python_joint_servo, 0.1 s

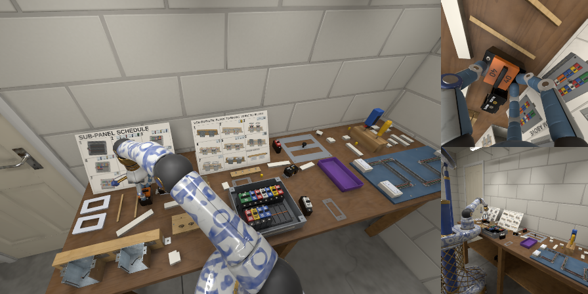R joints -34 60 4 53 -4 67 37, 567 363 943, 1 0 -100, 100 1 1, 39, tips 0 -60 146, 10 6 146, -10 6 146. Torso joints 593. Base. Camera 21 130 1624, 72 -18 -67, -25 -97 0
arm.servo_j([-0.591, 1.056, 0.070, 0.921, -0.069, 1.162, 0.642])
arm.gripper.move(0.039)
arm.move_thumb(0.000, -0.060, 0.146)
arm.move_index(0.010, 0.006, 0.146)
arm.move_middle(-0.010, 0.006, 0.146)
torso.move(0.593)
base.move(0.000, 0.000, 0.000)

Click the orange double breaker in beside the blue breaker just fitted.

arm.servo_j([-0.591, 1.061, 0.070, 0.917, -0.068, 1.163, 0.641])
arm.gripper.move(0.027)
arm.move_thumb(0.000, -0.045, 0.146)
arm.move_index(0.003, 0.002, 0.143)
arm.move_middle(-0.003, 0.002, 0.143)
